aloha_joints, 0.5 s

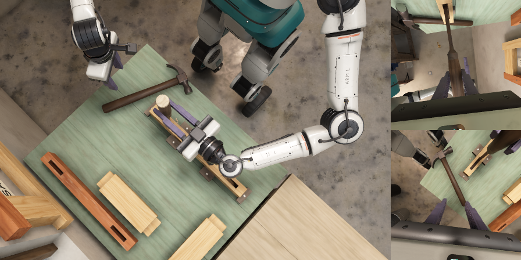R joints 87 25 -88 84 -92 90 -64, 511 -107 206, 0 0 -100, 84 54 0, 58. L joints 47 48 -63 82 -28 59 81, 485 72 237, 1 -99 -12, 100 1 0, 34. Torso joints 392. Base. Camera 612 318 1144, -15 -14 -98, -69 72 0
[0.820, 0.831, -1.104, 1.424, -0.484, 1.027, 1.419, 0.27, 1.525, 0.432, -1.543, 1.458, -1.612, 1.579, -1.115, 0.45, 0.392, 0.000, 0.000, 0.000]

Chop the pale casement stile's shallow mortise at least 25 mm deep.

[0.818, 0.832, -1.108, 1.421, -0.491, 1.027, 1.415, 0.19, 1.394, 0.375, -1.624, 1.378, -1.712, 1.423, -1.669, 0.45, 0.392, 0.000, 0.000, 0.000]
